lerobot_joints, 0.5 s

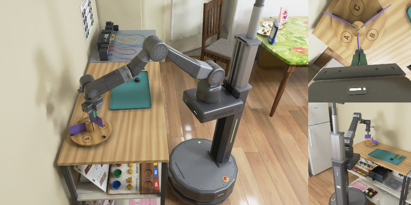R joints -3 64 42 0 74 -120, 760 -21 162, 0 1 -100, -83 -55 0, 2. Torso joints 539. Base. Camera 835 1045 1089, -29 -72 -63, -93 37 0
{"j1.pos": -3.5, "j2.pos": 63.6, "j3.pos": 42.5, "j4.pos": 0.4, "j5.pos": 73.9, "j6.pos": -120.2, "grip.pos": 2, "t1.pos": 538.9, "forward.pos": 0.0, "left.pos": 0.0, "turn_left.pos": 0.0}

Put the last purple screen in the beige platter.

{"j1.pos": -3.4, "j2.pos": 64.3, "j3.pos": 43.1, "j4.pos": 0.4, "j5.pos": 72.5, "j6.pos": -120.3, "grip.pos": 0, "t1.pos": 539.0, "forward.pos": 0.0, "left.pos": 0.0, "turn_left.pos": 0.0}
